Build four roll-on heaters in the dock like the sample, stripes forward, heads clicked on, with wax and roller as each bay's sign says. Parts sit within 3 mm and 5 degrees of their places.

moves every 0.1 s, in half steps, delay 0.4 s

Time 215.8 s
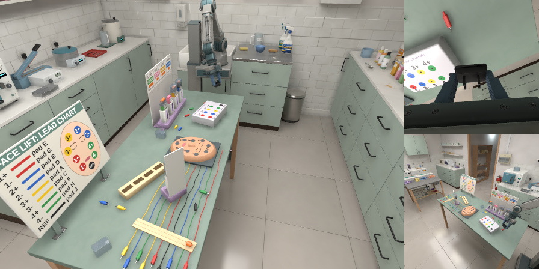C535 R523669636526593474571500571049e507560721

hold
hold
hold
B502500499
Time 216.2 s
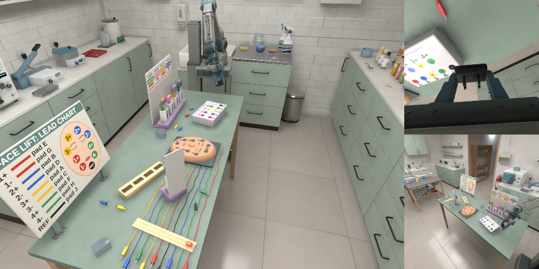C535 R526667634527591470574500567049e508560722

B505500496
B509500493
B512500490
B516500488
B519500485
B523500482
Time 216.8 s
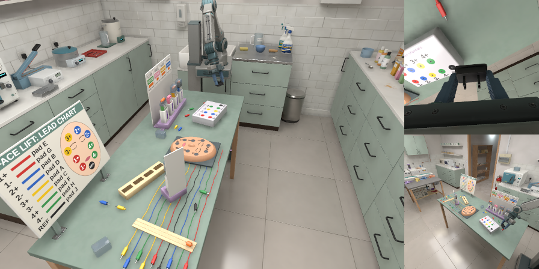C535 R526667634527591470574500567049e508560722

B527499479
B531499477
R500500500 B534499475
B537499474
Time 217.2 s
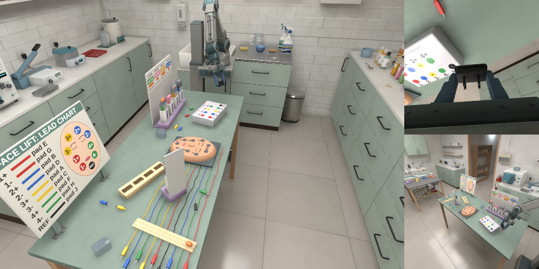C535 R528667632526591469576500565049e513560721

B541499470
B544499467
B547499465
B550498462
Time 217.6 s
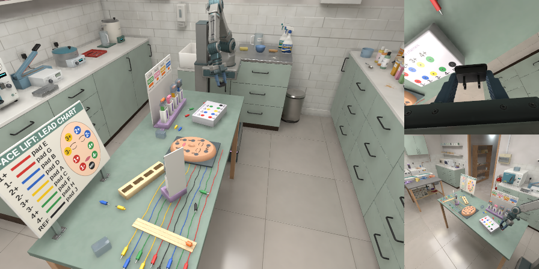C535 R530667630524591468580500560049e521560719

B553498460
B556498458
B558498458
B561497454
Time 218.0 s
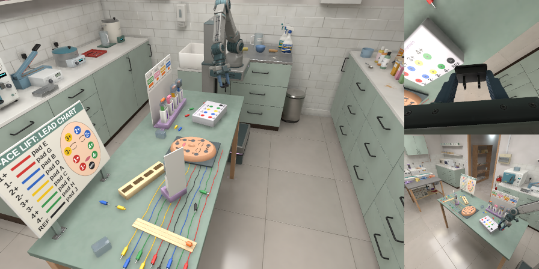C535 R535667626521591466585500552049e533560716

B563497452
R498500500 B566497450
Re492500504 B568497450
B570496447
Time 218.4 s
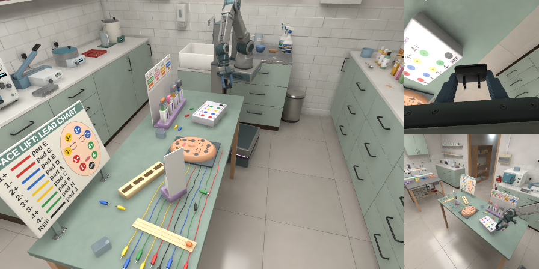C535 R539667621517591463591500542049e548560710

B572496446
B574496445
B576496445
B577496443
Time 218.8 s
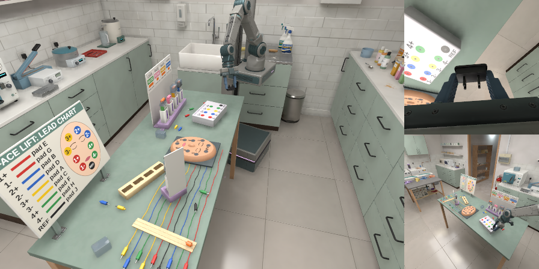C535 R544667614512591461596500529049e564560701

B578496442
B579495441
B581495439
B582495439
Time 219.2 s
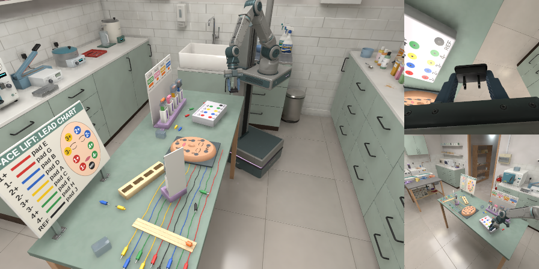C535 R547667605506591460599500514049e581560689

B582495441
B582495439
B583495439
B583495439
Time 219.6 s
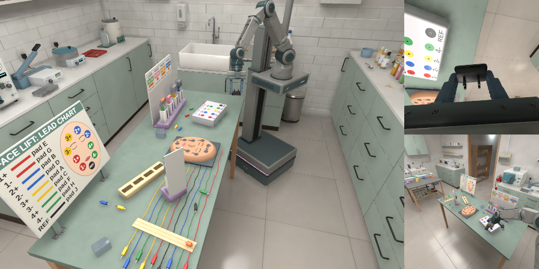C535 R550667596499591460600500497049e597560672

B583495439
B583495438
B583495439
B582495439
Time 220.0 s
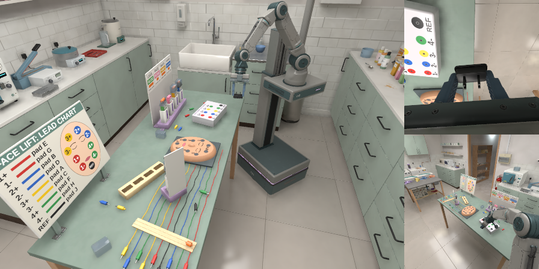C535 R551667585492591460598500480049e611560652

B581495440
B580495440
B580495441
B579495442
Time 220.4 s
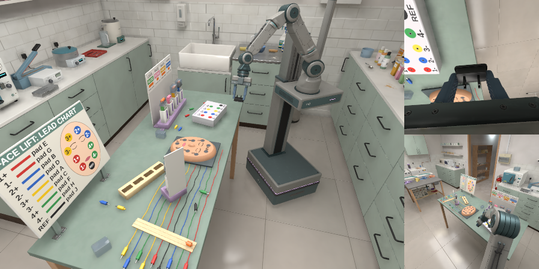C535 R551667574485591462593500463049e621560630

B577495444
B575495445
B574496448
B573496449
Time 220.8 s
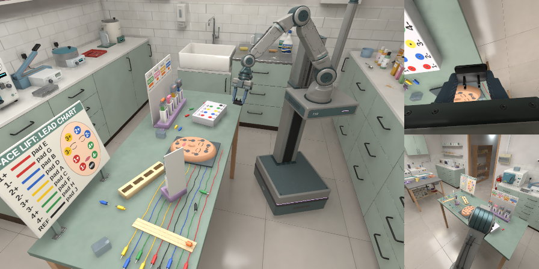C535 R548667564479591466585500448049e627560607

B571496451
B568496451
B566497454
B563497456
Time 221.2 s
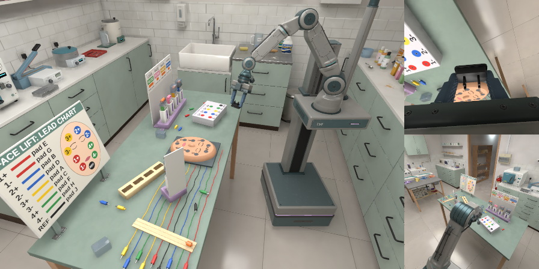C535 R544667556474591469575500434049e629560585

B561497458
B559498459
B557498463
B553498464
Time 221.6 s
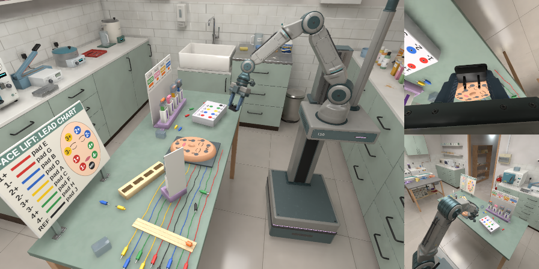C535 R539667548469591474565500424049e628560565

R500500500 B550499464
B547499468
B545499470
B541499470
